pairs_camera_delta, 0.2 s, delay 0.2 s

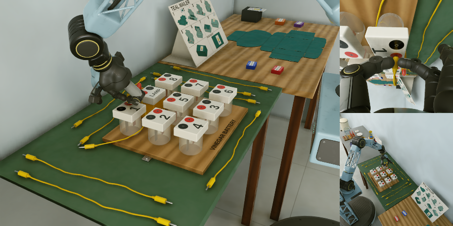R -131 -41 1046, 26 51 82, -86 -26 43, 5, tips 0 -16 158, 30 97 175, 0 12 160, -30 96 176. Base. Camera 598, 0 -87 -50

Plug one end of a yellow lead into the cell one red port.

position x=+0 y=+10 z=+7 rotation rx=-0.1 ry=+0.0 rz=+0.0 grip=-5 thumb thumb_x=+0 thumb_y=+20 thumb_z=-13 index index_x=+0 index_y=-2 index_z=+1 middle middle_x=+0 middle_y=-31 middle_z=-23 ring ring_x=+0 ring_y=-1 ring_z=+0 | base forward=+0 left=+0 turn_left=+0.0
